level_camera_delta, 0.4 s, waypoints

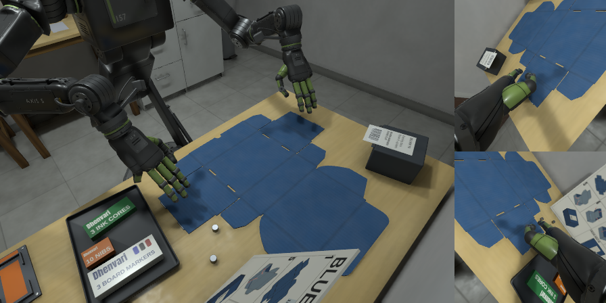R -207 470 416, -17 98 10, 85 20 -49, 46, tips 51 87 76, 27 144 97, 4 153 102, -18 145 98, -18 39 54. L 174 470 746, -7 98 18, -37 -19 91, 47, tips 52 -87 76, 27 -143 97, 4 -153 102, -18 -145 97, -18 -39 54. Base. Camera 1327, -3 70 72, 100 5 0

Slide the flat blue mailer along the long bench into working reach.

R528545458499498501501t500500500i500500500m500500500r500500500l500500500 L531544464501502501501t500500500i500500500r500500500l500500500 B500500500
